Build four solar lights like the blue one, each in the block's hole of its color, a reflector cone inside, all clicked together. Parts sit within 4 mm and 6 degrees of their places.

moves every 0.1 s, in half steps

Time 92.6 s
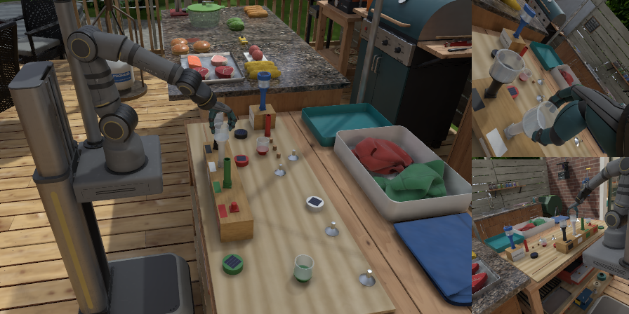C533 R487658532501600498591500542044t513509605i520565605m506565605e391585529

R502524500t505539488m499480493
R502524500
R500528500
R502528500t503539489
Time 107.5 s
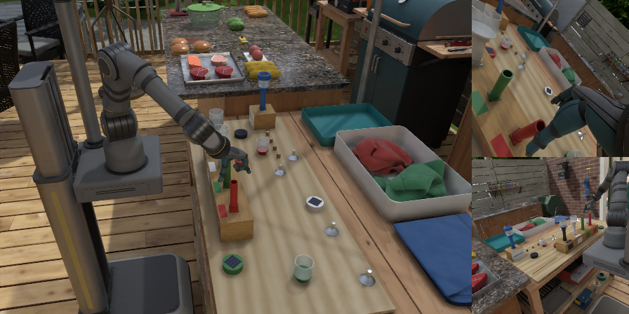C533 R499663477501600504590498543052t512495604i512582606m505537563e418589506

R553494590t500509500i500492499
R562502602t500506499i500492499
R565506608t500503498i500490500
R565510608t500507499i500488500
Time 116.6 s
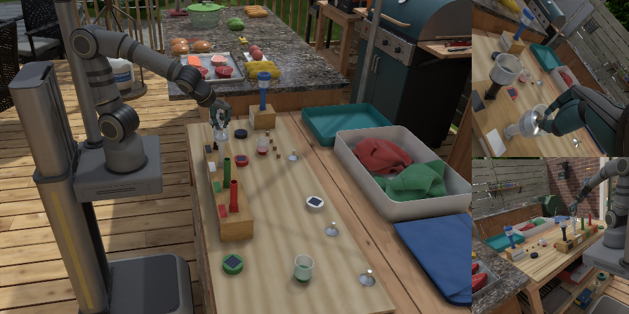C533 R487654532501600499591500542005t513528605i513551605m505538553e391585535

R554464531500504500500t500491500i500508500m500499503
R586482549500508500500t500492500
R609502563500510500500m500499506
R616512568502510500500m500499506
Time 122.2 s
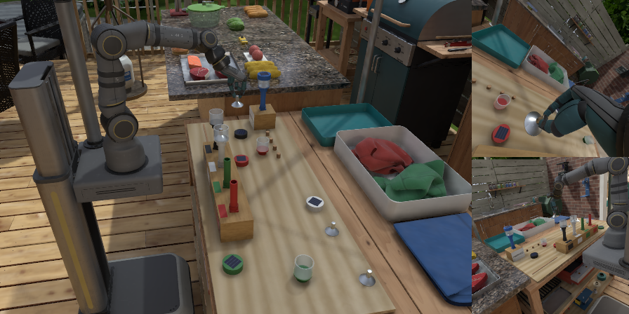C533 R498641565500600501597500475002t513528604i514548605m505538553e407584530

R387472482498516502500
R410492484500514502500
R437510489500512502500
R468516494e475504497
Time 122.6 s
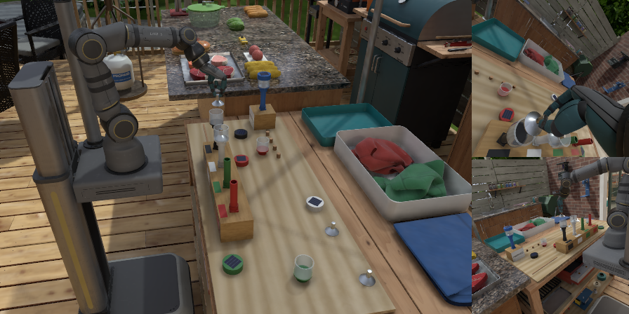C533 R482640562500600502594500467002t513528604i514548605m505538553e393585523

hold
hold
hold
R502500500
hold
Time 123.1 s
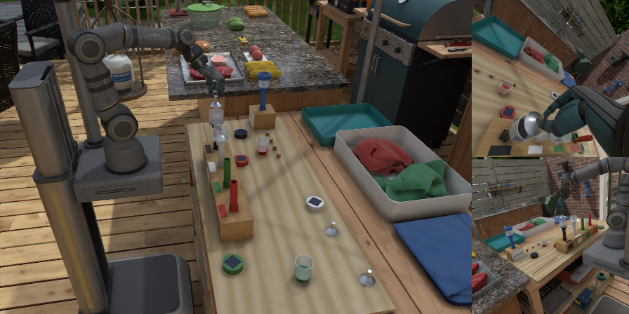C533 R481641562500600502594501466002t513528604i514548605m505538553e392585523

Rt502511497i501491497
R504504499501500504500
R506512497505500513500
R508518497506500521500
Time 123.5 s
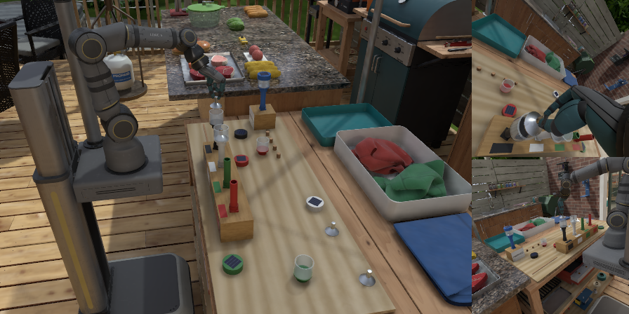C533 R482642562495600503594505466002t513529604i513548605m505538553e393585523

R509522496509500525500
R511522496508500523500
R511522496508500521500
R511520494
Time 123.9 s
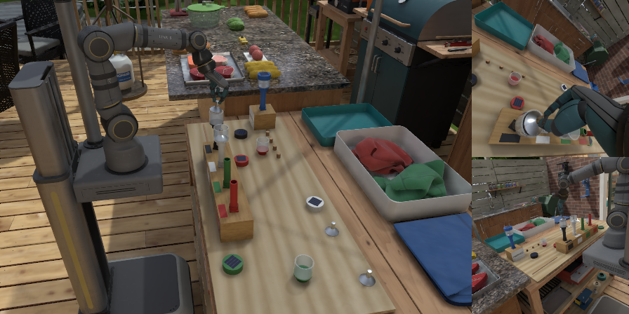C533 R483646562481598507592520467002t513529604i513548605m505538553e398584525

R508514497501500504500
R502510498496500489500
R492510501492500477500
R487518505491500473500
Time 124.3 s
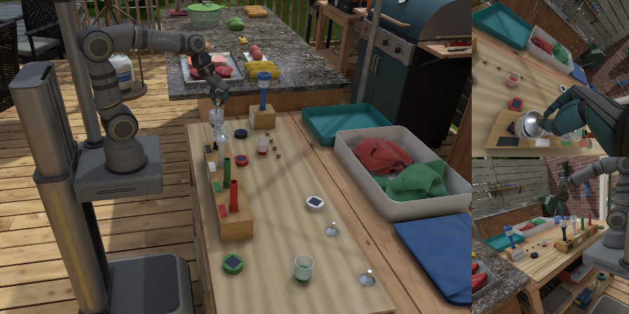C533 R483648561489599505593512466002t514529604i513548605m505538553e398584525

R489532504492500477500
R494540503495500485500
R498538500
R500528498
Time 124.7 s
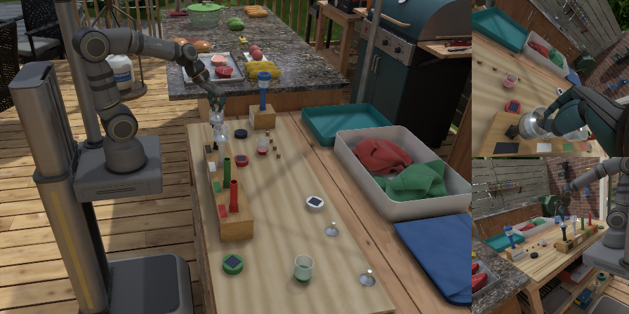C533 R482655562498600502594503466002t514529604i513548605m505538553e395584525

R500520498
R502512498
R502506500
hold
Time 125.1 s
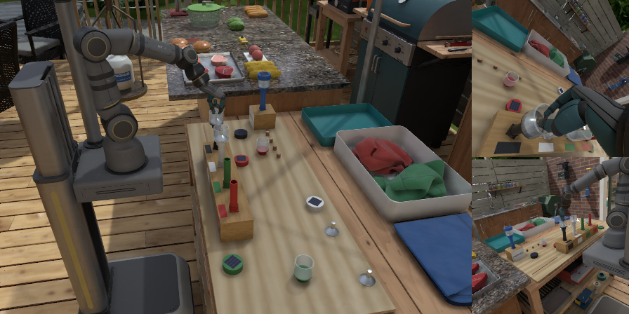C533 R482657562498600502594503466002t514529604i513548605m505538553e396584525

hold
hold
R502498500t500505498i501495498
R502494500t499500500i500499500
R502490500t500499500i500501500
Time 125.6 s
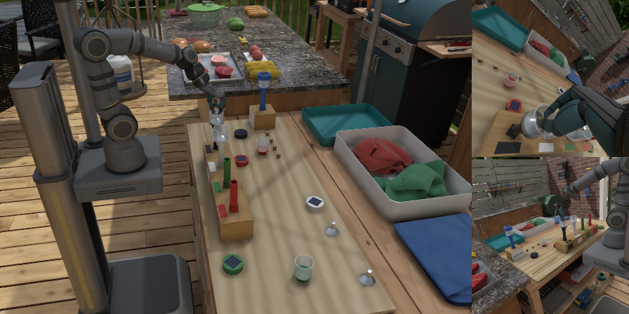C533 R482657562497600502594503466003t513528604i513549605m505538553e396584525

R502484500t500499500i499502500
R502466498t501498500i500502500
R502452498t501497500i500503500
R500460498t500492500i500509500m500499504
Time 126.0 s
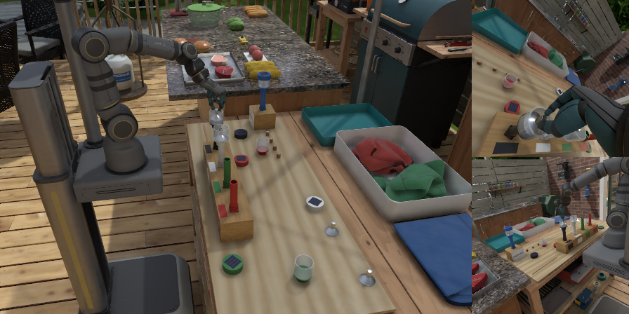C533 R482651562498600502594503466006t514526604i513551606m505538553e394585524

hold
Rm500499507
hold
Rm500500505
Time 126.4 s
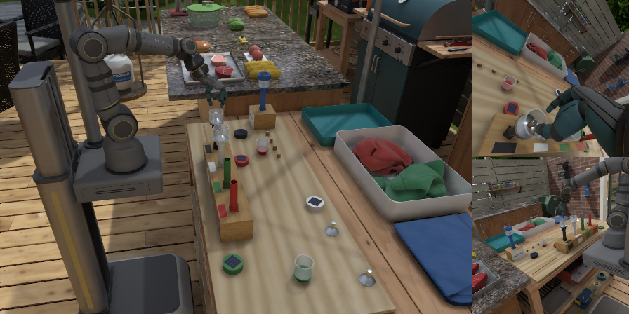C533 R481649562498600502594503466016t513519604i513559606m506536559e394585524

R502500500
hold
R504500499m500500501
R504500499
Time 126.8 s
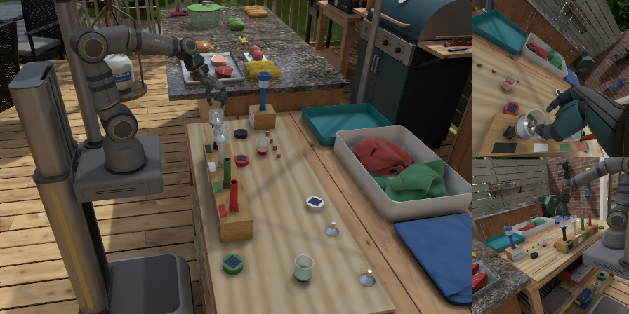C533 R482649562498600502594503466017t513519604i513560606m506536562e394585524

R504500499
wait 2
Rt500499500i500501500m500500501
Rt499493501i501509501m499501510
Rt499483501i502518501m498508527
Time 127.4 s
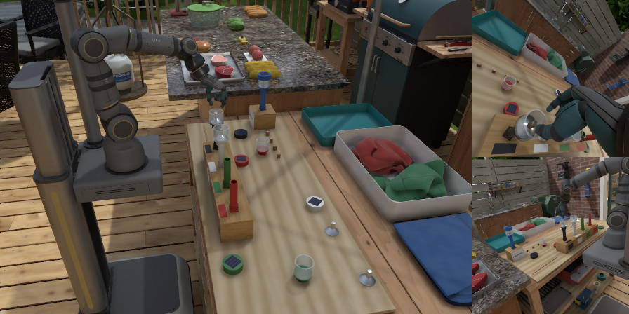C533 R482649562498600502594503466019t513518605i513562606m505536564e394585524

Rt500475499i505525499m497537540
Rt500476498i505520498m500549534
Ri505513498m501542517
Rm503527503
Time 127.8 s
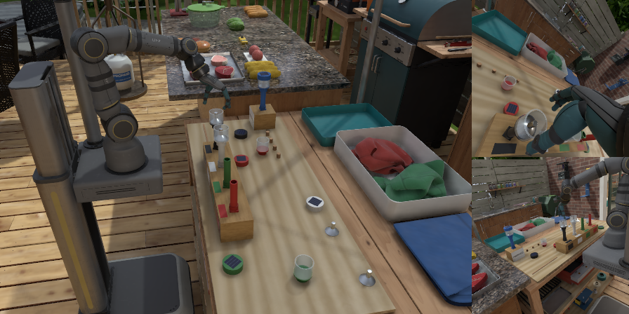C533 R482649562498600502594503466079t512491604i518587605m504578606e394585524

hold
hold
R520494509500496500500t501502501i500498501m500499500
R542490519500492500500t500507502i500495501m500492500
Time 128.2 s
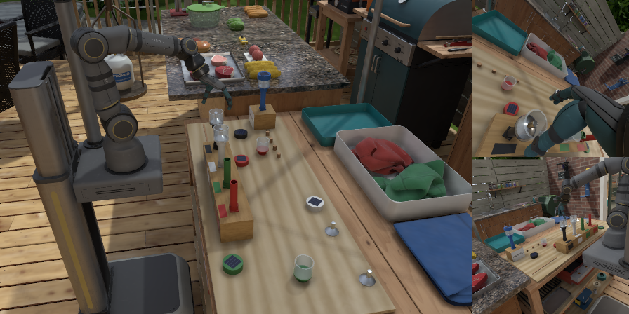C533 R482649562498600502594503466081t512489603i520587605m505589606e395585525

R571496532498490500500t500510501m500490499
R589506540498488498500t500505501i500496500m500496500
R602522546500488498500t500504500i500497500m500496500
R604532546500488498500t500502499i500497499
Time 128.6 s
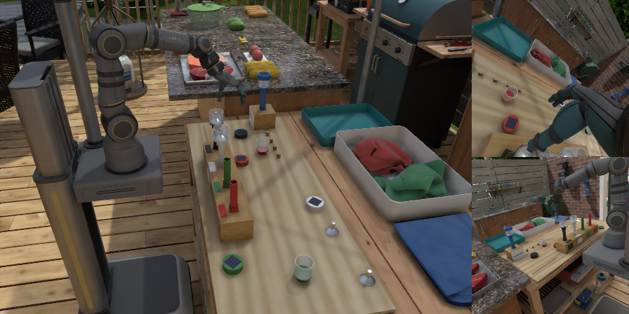C533 R496649569497600500596503473072t513497605i520581606m505582605e408584531

R602546544500490498500t500502500i500501500
R597556543500490498500t500507501i500498501m500495500
R591568540501488496500t500501500i501499500m500499500
R584580537501488496500m500501500
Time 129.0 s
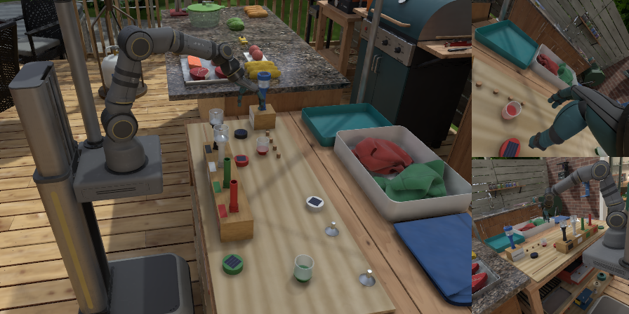C533 R514659577498600500598502479064t513502605i520580606m505577605e425588539

R571592532501488496500t500497499m500502500
R560600528500488498500
R544606518500488498500t500499500
R530608511500488498500
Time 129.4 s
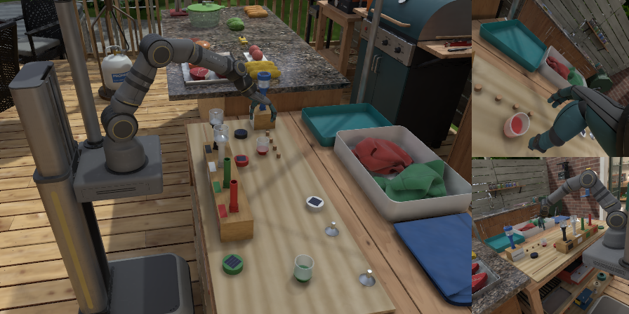C533 R524673582499600499599501486067t512500604i520579605m505579605e438597546

R515598505502490498500
R507576503
R500546500
hold
